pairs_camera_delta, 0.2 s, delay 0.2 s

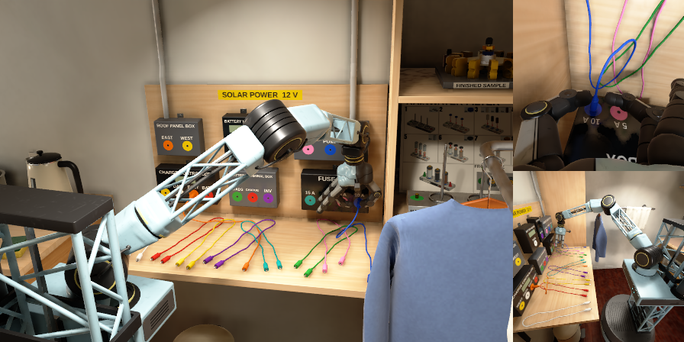R 337 117 1698, 15 85 51, -98 5 19, 19, tips 0 -22 158, 30 122 159, 0 20 160, -30 122 160. Base. Camera 836, -5 -93 -35

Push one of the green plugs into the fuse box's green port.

position x=-25 y=-18 z=-65 rotation rx=+1.7 ry=+11.8 rz=+5.6 grip=-1 thumb thumb_x=+0 thumb_y=+0 thumb_z=-1 index index_x=+0 index_y=+3 index_z=-3 middle middle_x=+0 middle_y=+0 middle_z=-1 ring ring_x=+0 ring_y=+3 ring_z=-3 | base forward=+0 left=+0 turn_left=-0.1
